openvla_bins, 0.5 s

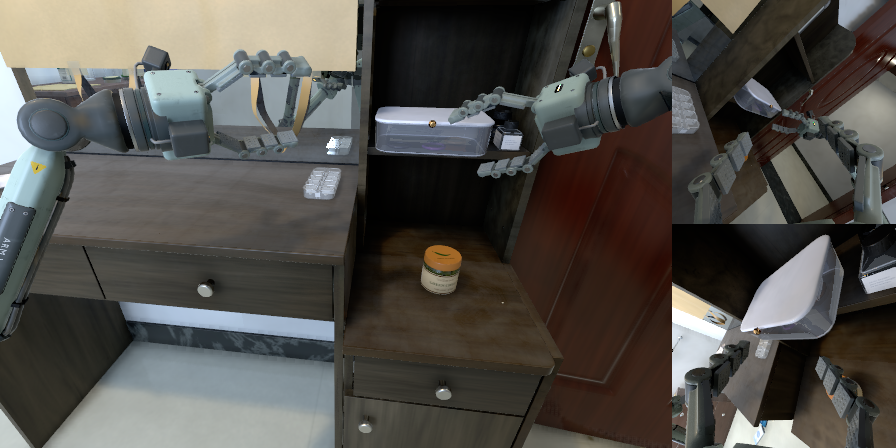R 219 -130 540, -61 7 79, 59 70 40, 96. L -53 -150 427, 88 -23 42, 23 -57 -79, 96. Camera 1015, 0 -88 -48

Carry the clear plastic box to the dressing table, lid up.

168 125 139 127 96 194 211 173 126 203 78 148 107 211
